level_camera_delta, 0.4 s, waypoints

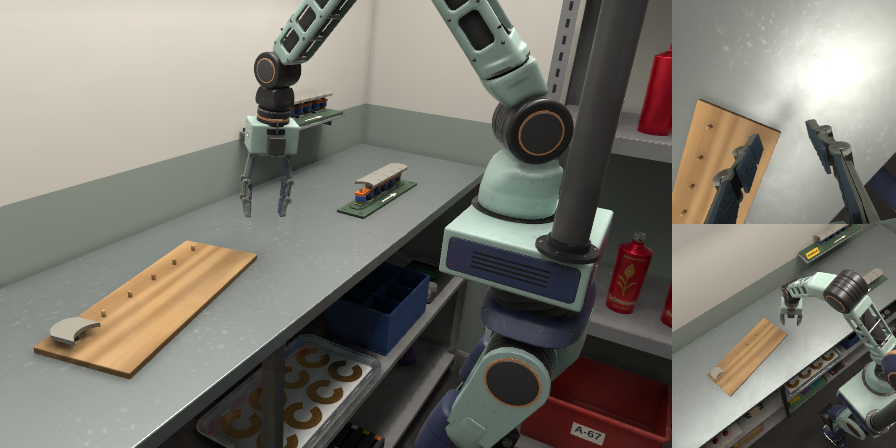R -124 419 1092, -8 99 6, 94 6 33, 61. Base. Camera 531, 2 38 92, 100 -6 0

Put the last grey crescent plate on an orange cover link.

R414500378505458503500 B500500500
